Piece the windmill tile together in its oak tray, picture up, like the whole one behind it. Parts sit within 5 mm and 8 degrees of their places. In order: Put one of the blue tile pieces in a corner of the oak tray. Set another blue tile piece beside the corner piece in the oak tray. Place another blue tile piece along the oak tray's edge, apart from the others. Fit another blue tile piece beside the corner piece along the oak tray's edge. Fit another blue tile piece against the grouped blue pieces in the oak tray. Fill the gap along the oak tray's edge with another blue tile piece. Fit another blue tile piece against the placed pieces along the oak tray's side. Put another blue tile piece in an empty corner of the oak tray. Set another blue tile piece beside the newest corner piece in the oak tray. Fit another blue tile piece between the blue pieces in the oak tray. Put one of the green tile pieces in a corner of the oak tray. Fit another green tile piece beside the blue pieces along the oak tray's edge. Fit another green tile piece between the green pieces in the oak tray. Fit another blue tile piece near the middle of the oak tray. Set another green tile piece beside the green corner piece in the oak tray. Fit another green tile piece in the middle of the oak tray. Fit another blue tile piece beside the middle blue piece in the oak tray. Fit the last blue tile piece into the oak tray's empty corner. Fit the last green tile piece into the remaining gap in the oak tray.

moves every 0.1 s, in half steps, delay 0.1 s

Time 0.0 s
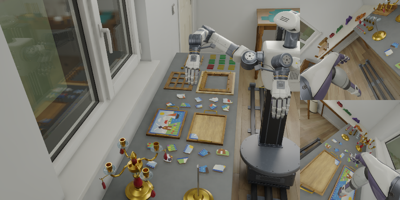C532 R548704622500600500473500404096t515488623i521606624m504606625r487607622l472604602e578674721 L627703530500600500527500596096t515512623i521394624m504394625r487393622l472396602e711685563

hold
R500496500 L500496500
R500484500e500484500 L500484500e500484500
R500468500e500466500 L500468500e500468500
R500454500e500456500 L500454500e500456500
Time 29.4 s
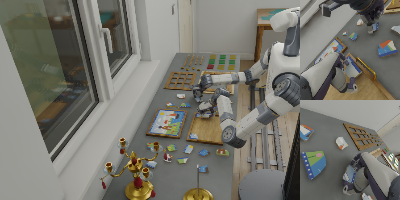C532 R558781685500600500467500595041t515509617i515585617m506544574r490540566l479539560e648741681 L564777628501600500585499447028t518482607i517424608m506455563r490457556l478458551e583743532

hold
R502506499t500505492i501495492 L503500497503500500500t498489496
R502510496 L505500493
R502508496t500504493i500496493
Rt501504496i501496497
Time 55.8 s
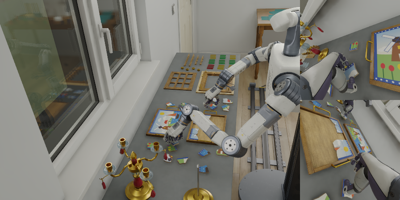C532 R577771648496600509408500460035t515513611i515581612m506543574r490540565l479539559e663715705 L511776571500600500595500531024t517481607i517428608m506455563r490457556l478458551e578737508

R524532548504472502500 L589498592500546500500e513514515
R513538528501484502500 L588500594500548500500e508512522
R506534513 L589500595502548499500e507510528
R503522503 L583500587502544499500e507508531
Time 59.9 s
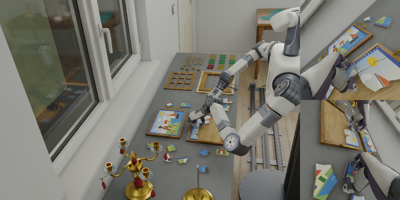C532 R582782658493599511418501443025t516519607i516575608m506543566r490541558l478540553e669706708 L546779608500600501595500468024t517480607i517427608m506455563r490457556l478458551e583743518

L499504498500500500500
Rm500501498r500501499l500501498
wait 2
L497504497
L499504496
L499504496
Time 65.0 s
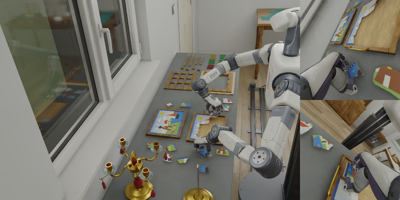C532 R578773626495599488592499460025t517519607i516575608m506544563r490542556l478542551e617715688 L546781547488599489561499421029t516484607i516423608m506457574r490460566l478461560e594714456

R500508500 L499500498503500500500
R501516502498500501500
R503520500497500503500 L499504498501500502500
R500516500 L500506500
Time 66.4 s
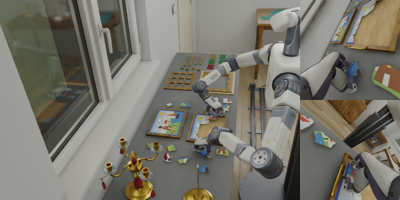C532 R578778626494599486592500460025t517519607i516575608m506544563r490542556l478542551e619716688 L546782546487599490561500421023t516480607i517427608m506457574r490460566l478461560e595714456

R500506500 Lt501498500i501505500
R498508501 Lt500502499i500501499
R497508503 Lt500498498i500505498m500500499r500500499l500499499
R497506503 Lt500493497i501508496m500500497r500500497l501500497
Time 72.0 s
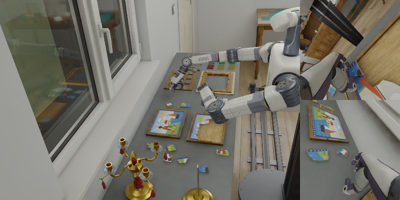C532 R525769699500600500413500451030t516516607i516579608m506544574r490540566l478539560e622706696 L588777623507599515409500541020t516478608i518431609m506455562r490457556l478459551e567716551

L498506501
L500508500
L500508500
L501508502
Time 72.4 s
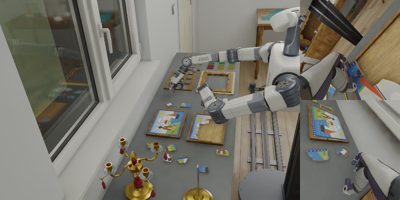C532 R525769699500600500413500451030t516516607i516579608m506544574r490540566l478539560e622706696 L588778624506599515409499542020t516478608i518431609m506455562r490457556l478459551e568717551

L503506503
L503504503
L503502503
Lt501489495
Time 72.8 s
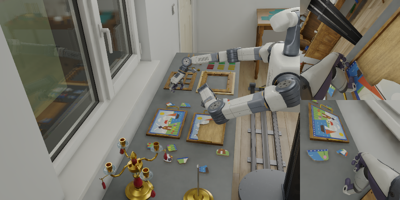C532 R525769699500600500413500451030t516516607i516579608m506544574r490540566l478539560e622706696 L588780624507599515409500542020t515478608i518431608m506455562r490457556l478459551e568717552

hold
hold
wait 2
Lt501494498i501507497
Lt500500501i500501500
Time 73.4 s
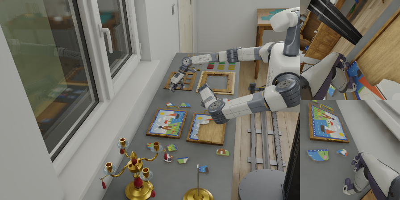C532 R525769699500600500413500451030t516516607i516579608m506544574r490540566l478539560e622706696 L588780624507599515409500542020t515479608i518431608m506455562r490457556l478459551e569717552

Lt500502500i500498500
Lt499505500i500495500
L500500500t498509502i498487502m500501503r500501502l500501501
Lt499508504i497484505m500501506r500500504l500501504
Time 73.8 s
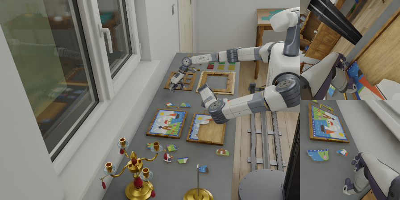C532 R525769699500600500413500451030t516516607i516579608m506544574r490540566l478539560e622706696 L588780624507599515409500542025t515482608i518429608m506455563r490457556l478459551e569717552

Lt500505503i496485505r500501504l500501503
Lt500502502i497487505m500500506l501502503
L503504500t500501501i497488504m500500506r500503504l501501504
L503500500r500502504l501501504
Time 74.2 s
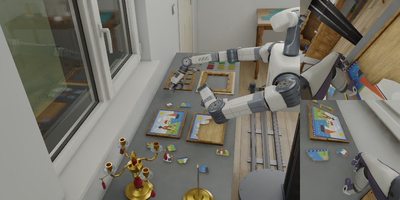C532 R524769699500600500413500451030t516516607i516579608m506544574r490540566l478539560e622706696 L588779624507599515409500542035t514488612i515420611m506457570r490458561l478461555e568717552

R500500500 L504492499t501500500i498489503m500500503r500501505l500499503
L503478500i500499500r500500502l500500502
L493468488500498500500i501507498r500500502
L479474465498496501500i502508498
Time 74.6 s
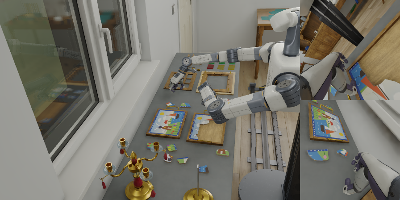C532 R525769699500600500413500451030t516516607i516579608m506544574r490540566l478539560e622706696 L588776624507599515409500542039t515488612i514411614m506457574r490460565l478461559e568716552

L462482435497496503500
L446488410496494501500e466486414
L437490392494494502500i500501500e467484400
L433490387494494502500e473482395
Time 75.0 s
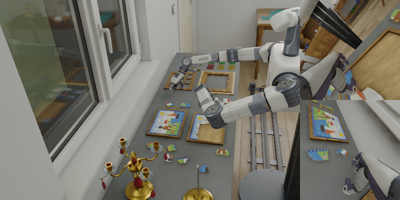C532 R524769699500600499413500451030t516516607i516579608m506544574r490540566l478539560e622706696 L580772609505599513407499538036t515488612i515418612m506457574r490460566l478461560e562714539

L434490389493492501500e481480399
L436492387493492501500e487476402
L436494387493494501500
L436494387494494502500
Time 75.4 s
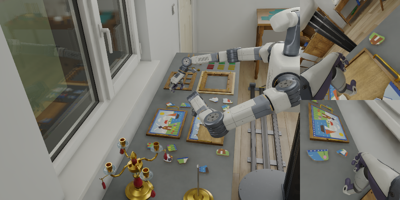C532 R524769699500600500413500451030t516516607i516579608m506544574r490540566l478539560e622706696 L566770585503600509406500533036t515488612i515418612m506457574r490460566l478461560e558710517

L433494387494492502500
L434494386491492502500
L435496390491494502500
L434498389493494501500e510472437
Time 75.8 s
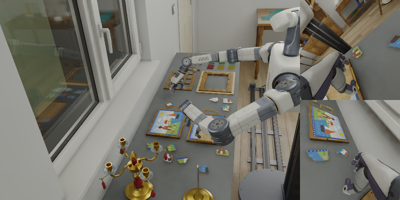C532 R524769699500600500413500451030t516516607i516579608m506544574r490540566l478539560e622706696 L552769561501600505404500528036t515488612i515418612m506457574r490460566l478461560e559706499

L439498395494494502500
L448498408494494502500
L458498431496494501500
L472498453
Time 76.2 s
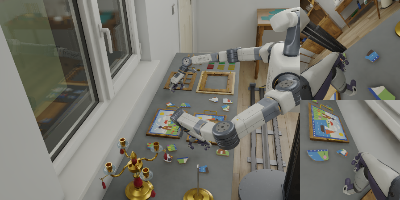C532 R524769699500600500413500451030t516516607i516579608m506544574r490540566l478539560e622706696 L540769540500600501403500524036t515488612i515418612m506457574r490460566l478461560e561701487

L484500474
L494502489498500501500
hold
L500502500
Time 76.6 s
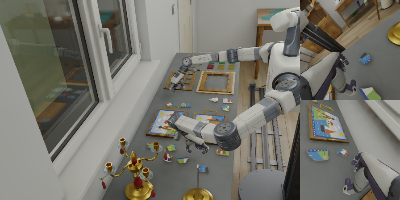C532 R524769699500600500413500451030t516516607i516579608m506544574r490540566l478539560e622706696 L537768535500600501403500523036t515488612i515418612m506457574r490460566l478461560e562700485

hold
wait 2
B500500505
B500500519
B500500534
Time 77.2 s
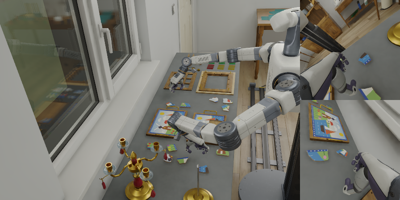C532 R524769698500600500413500450030t516516607i516579608m506544574r490540566l478539560e621706695 L537769535500600500402500522036t515488612i515418612m506457574r490460566l478461560e563701484

B500500540
B500500533
B500500517
hold
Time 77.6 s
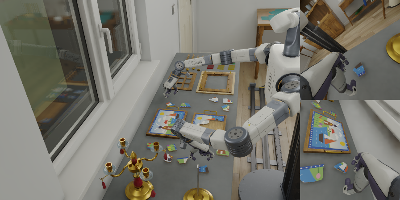C532 R511768682500600500419500441030t516516607i516579608m506544574r490540566l478539560e608706690 L541769521500600501401500512036t515488612i515418612m506457574r490460566l478461560e572701474

hold
hold
hold
hold
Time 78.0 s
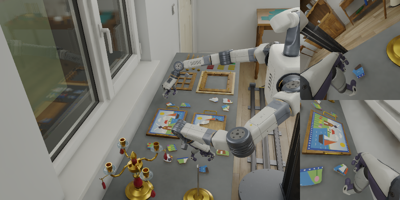C532 R511769682500600500419500441030t516516607i516579608m506544574r490540566l478539560e608706690 L542769521500600500401500511036t515488612i515418612m506457574r490460566l478461560e573701473

hold
hold
R494518489500498500500 L504512492500498500500
R486534480500496500500 L506526485
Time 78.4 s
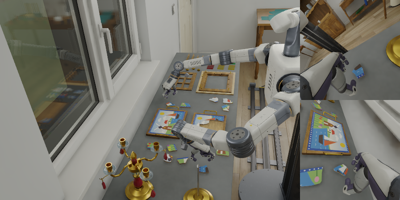C532 R511769681500600500419500441030t516516607i516579608m506544574r490540566l478539560e608706690 L542769520500600500401500511036t515488612i515418612m506457574r490460566l478461560e573701473

R487544477 L506540482499496498500
R489546483501498502500 L503542487
R495538494 L503536495
R499526498 L502524499
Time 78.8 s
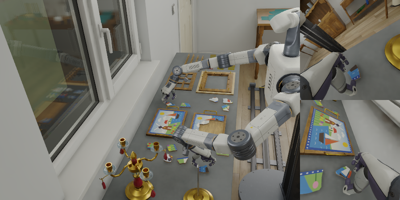C532 R508777678500600500421500439030t516516607i516579608m506544574r490540566l478539560e604710684 L543776517501600500400501509036t515488612i515418612m506457574r490460566l478461560e574703473

R500514500 L500514500
L500506500
hold
hold
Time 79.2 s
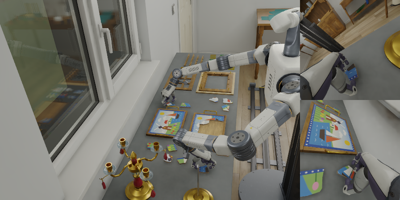C532 R508780677500600500421500439030t516516607i516579608m506544574r490540566l478539560e603711682 L543779517500600500400500509036t515488612i515418612m506457574r490460566l478461560e574705473

hold
R500502500
R500504500502500499500 L501502502501498502500
R500508500 L501508502
R500510500 L500512500
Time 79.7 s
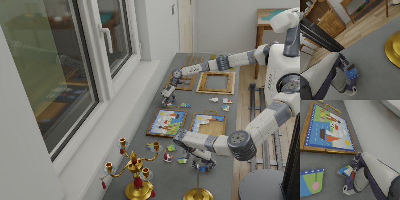C532 R508781677500600501421500439030t516516607i516579608m506544574r490540566l478539560e603712682 L543780517500600500400500508036t515488612i515418612m506457574r490460566l478461560e575705473

R500508500 L500512500
R499506498 L500508500
hold
hold
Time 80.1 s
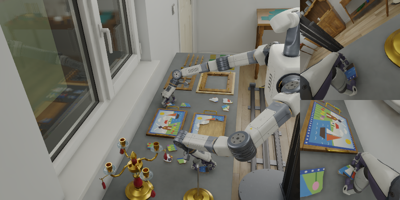C532 R508783677500600501421501439030t516516607i516579608m506544574r490540566l478539560e602712681 L543782517500600500400500508036t515488612i515418612m506457574r490460566l478461560e575706473

hold
Rt501504499i501495500 L500502500t501495495i501505495
Rt501505499 L500504500
Ri500495500 Li501504496
Rt500504500i500495500 Lt500496498i500503499
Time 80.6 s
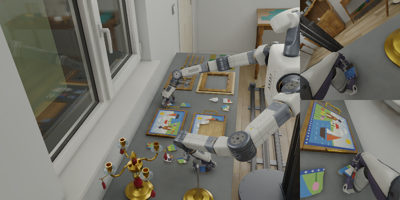C532 R508783677500600501421501439025t517519606i517574608m506544574r490540566l478539560e602712681 L543782517500600500400500508029t516484608i516423608m506457574r490460566l478461560e575706474

Ri500495500 Lt500495499i500505500
Ri500495500
Rt500500499i500498499 Lt500499500i500501500
R500500500t500505498i501494497m500500498r500500498l501500498 Lt501496499i501504498m500500499r500500499l501500499
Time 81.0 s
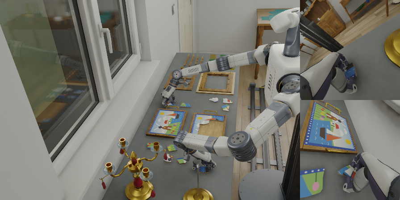C532 R508782677500600501421500439022t516521607i517571608m506544574r490540566l478539560e602712681 L543782517500600500400500508026t516482607i516425608m506457574r490460566l478461560e575706474

Rt501510497i502491496m500500497r500500497 Lt501491498i502509497m500500497r500500497l501500497
Rm500500497l501500497 Lt501488497i502511496
Rt501512497i502488496m500500497r500500497 Lm500500497r500500497l501500497
Rm500500497r500500497l501500498 L500498500i501512496m500500497r500500497l501500497
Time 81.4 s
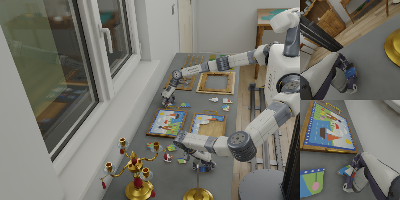C532 R508782677500600501421501439021t517521607i517571607m506544571r490540563l479539557e602712681 L543782517500600500400500508025t517481607i517425608m506457571r490460564l479461557e575706474

Rm500500497l500500498 L500494500m500500497r500500497
Rt501512496m500500497r500500497l500500498 L500486500m500500497r500500497l500500498
L500476500m500500497r500500497l500500498
Rm500500497r500501497l500501498 L505470512500490500500
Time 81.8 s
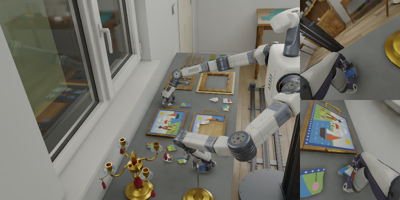C532 R508782677500600501421501439021t517521607i517571608m506544567r490540560l479540554e602712681 L543780517500600500400500508025t517481607i516425608m506456568r490460560l479461554e575706473

L513472531500470500500m500500497r500499498l500499498
L524476558500446500500e507496486
Rm500501498r499501498l500501498 L536480584500424500500
L541478601500410500500m500499498r499499499l500499499
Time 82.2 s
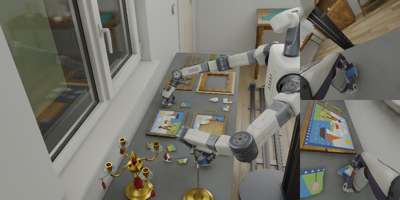C532 R508782677500600501421501439021t517521607i517571608m506544565r490541558l479541553e602712681 L547775526499600500402499481025t517481607i516425608m506456564r491460558l479460552e576705471

L544476606502402499500
Rr500502499 L545482605502402499500e527506470
L545492605502402499500t500488496r500499499l500499499
L541498601503408500500
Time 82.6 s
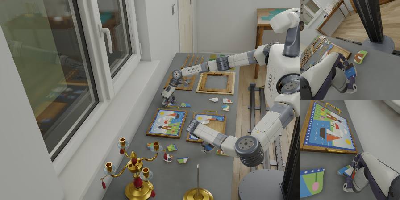C532 R508782677500600501421501439022t517521607i517571608m506545563r490542556l478541551e602712681 L556771548500600498437499423026t517481607i516425608m506455563r490459557l478459551e580706466

L538500590503416500500
L536500584503424500500r500498499e508524506
L539500585501426502500e516560523
L536500584501426502500e533600540
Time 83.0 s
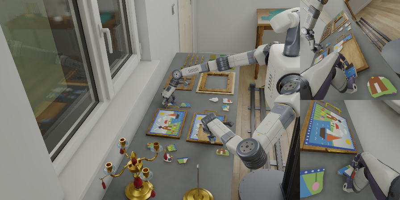C532 R508782677500600501421501439022t517521607i517571608m506545563r490543556l478541551e602712681 L564771566501600499490499400026t516481607i516425608m506455563r490457556l478458550e582710466

L536502587501420502500e537616563
L537506592501414502500e535616593
L539508600500408503500
L541510606500404503500
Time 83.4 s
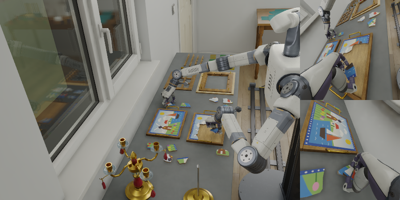C532 R508782677500600501421501439022t517521607i517571608m506545563r490543556l478541551e602712681 L572772585502600499547499411026t516481607i516425608m506455563r490457555l478458550e589731478

L541510603500406503500
L539510592500416503500e545560658
L531510573500432503500e536532631
L522510552500452503500e531518594
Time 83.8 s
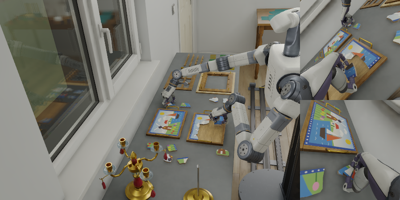C532 R508782677500600501421501439022t517521607i517571608m506545563r490543556l478541551e602712681 L580774605501600501590499456026t516481607i516425608m506455563r490457555l478458550e598750510

L515512531498470501500
L507510515498486501500
L503510503
L500508500
